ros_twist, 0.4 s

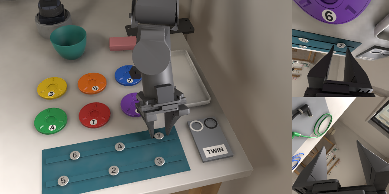R 362 -313 113, 80 46 -39, -12 75 65, 75. L 435 199 20, 57 0 -82, -1 100 0, 30. Camera 777 90 523, -65 15 -74, 22 97 1

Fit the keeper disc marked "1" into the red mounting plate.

right_twist: {linear: {x: 0.000, y: 0.000, z: 0.000}, angular: {x: 0.00, y: 0.00, z: 0.00}}
right_gripper: {position: 0.075}
left_twist: {linear: {x: 0.002, y: -0.002, z: -0.008}, angular: {x: 0.01, y: 0.01, z: -0.01}}
left_gripper: {position: 0.030}
